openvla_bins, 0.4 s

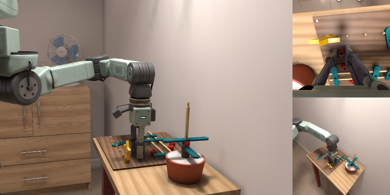R -24 169 913, -3 98 18, -24 -18 95, 21. Base. Camera 353, 3 -98 -18

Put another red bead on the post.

128 128 128 128 128 128 26 128 128 128
